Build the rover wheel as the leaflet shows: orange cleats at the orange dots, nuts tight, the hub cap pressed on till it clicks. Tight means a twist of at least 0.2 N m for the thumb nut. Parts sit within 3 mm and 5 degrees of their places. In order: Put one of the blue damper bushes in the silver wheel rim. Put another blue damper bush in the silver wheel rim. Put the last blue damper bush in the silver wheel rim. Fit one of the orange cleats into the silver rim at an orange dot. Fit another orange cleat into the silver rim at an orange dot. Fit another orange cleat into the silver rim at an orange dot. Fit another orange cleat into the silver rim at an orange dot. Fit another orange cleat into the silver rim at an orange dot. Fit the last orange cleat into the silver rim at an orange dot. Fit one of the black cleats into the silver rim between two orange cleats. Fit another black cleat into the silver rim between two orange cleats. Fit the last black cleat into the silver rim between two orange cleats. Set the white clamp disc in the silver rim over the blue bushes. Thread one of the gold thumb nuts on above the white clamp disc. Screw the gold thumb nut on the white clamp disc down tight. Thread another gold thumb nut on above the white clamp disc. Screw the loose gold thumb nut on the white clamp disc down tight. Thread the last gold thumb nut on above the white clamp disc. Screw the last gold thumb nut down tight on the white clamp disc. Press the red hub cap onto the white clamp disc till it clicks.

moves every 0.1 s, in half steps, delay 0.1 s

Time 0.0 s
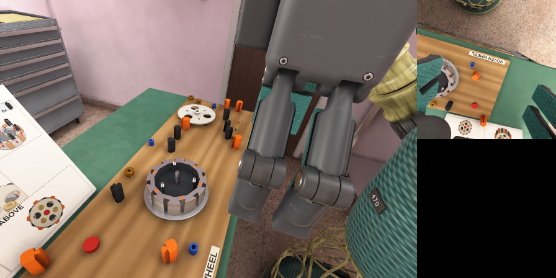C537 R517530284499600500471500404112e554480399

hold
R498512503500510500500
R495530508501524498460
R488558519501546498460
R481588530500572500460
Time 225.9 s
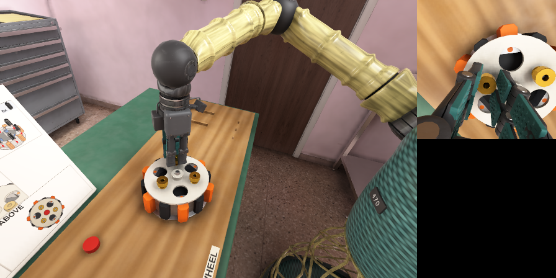C537 R487588348500600499539500408022e559512443

R500500500502546501500
R500500500503590499500
R500500500501604498500
R500500500500604500500e507458481
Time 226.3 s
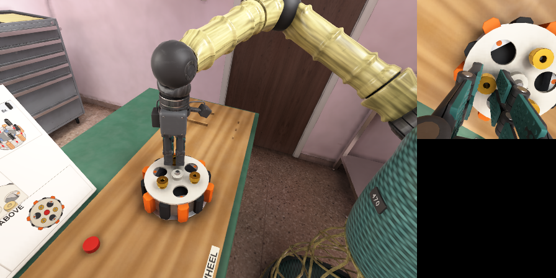C537 R486588348500600500497500400022e560509441

R502500501502604501500
R502500501503606499500
R502500501501604498500
R502500501501604498500
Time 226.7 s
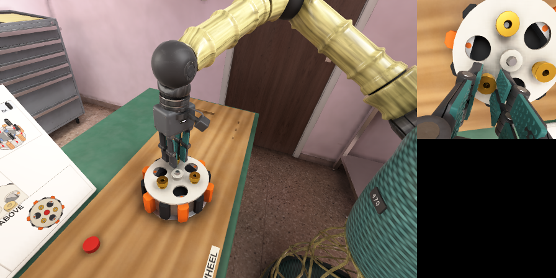C537 R486588348500600500426500433022e562500438

R502500501503606499500
R502500501503608499500
R502500501501608498500
R502500501501608498500
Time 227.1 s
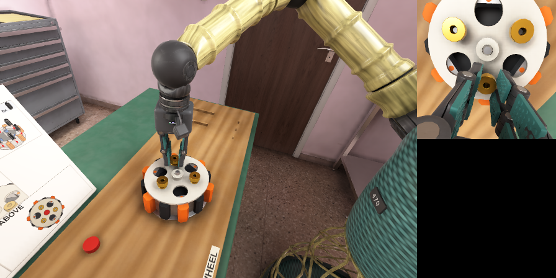C537 R486588348500600500400500508022e563491433

R502500501503610499500e512448458
R502500501503610499500
R502500501503610499500
R502500501503612499500e512444444
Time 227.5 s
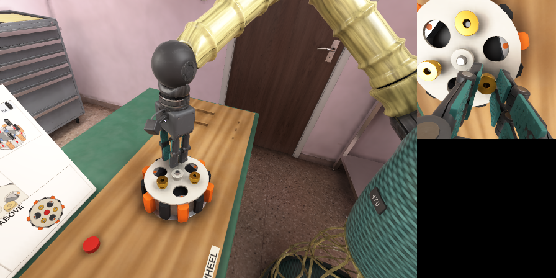C537 R486588348500600499439500579022e566481425

R502500501503614499500
R502500501503614499500e515444431
R502500501503614499500
R502500501503614499500e515446420
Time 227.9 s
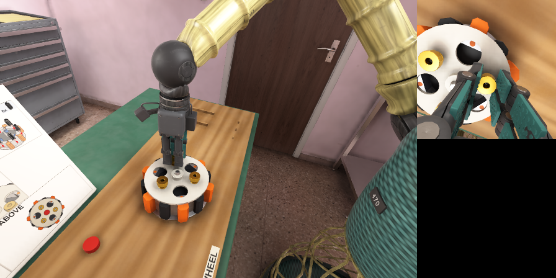C537 R486588348500600499531501595022e569467409

R501500503503614499500
R501498503503614499500e515452408
R501498503504616498500
R501498503504616498500
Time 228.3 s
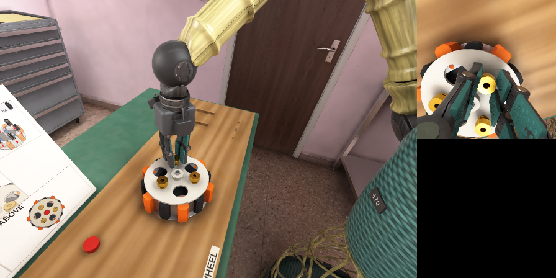C537 R486588348500600499593501536022e572458391

R501498503503610499510e513468400
R501498503503570499508
R501498503503524499500
R500500500503504499500
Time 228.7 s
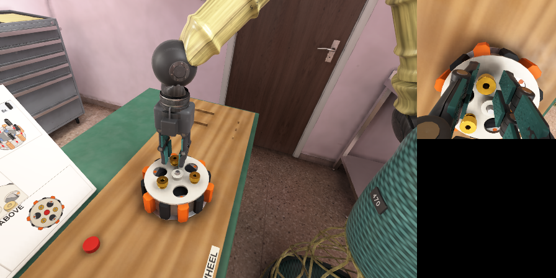C537 R487588348500600499599500484030e574453379

hold
hold
hold
hold
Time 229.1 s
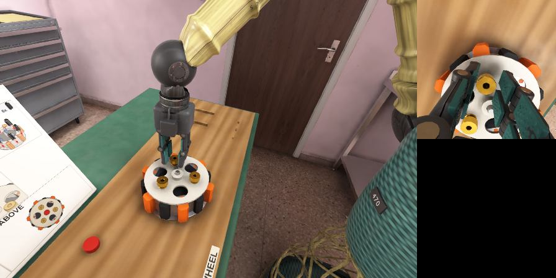C537 R487588348500600500599500484030e574453377

hold
R501500498500452500500
R501500498500402500500
R501502503498386499500e485534595
